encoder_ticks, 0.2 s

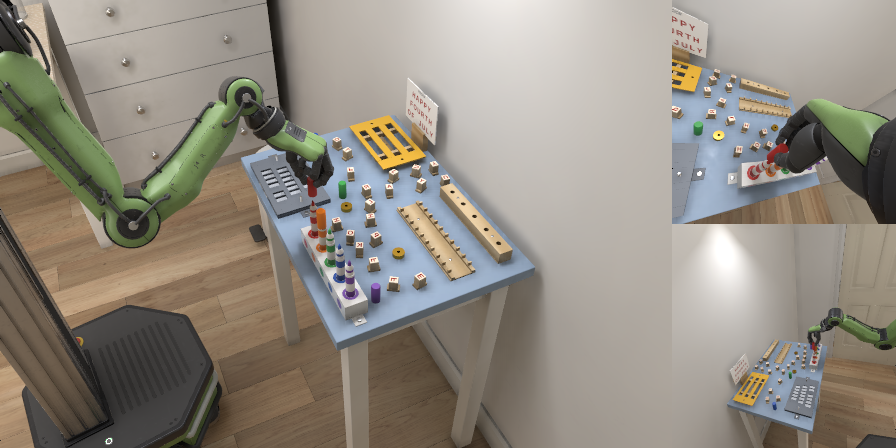R joints 13 24 114 -96 41, 508 -331 188, 3 -1 -100, 76 -64 2, 11, tips 15 35 124, 23 60 125, 6 60 125, -11 43 56. Torso joints 777. Base. Camera 102 -1155 927, 35 64 -69, 85 -52 -4
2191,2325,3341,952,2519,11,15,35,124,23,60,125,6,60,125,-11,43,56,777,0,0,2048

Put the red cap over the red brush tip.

2188,2330,3338,950,2523,0,16,46,120,22,54,123,6,55,123,-11,43,56,777,0,0,2048
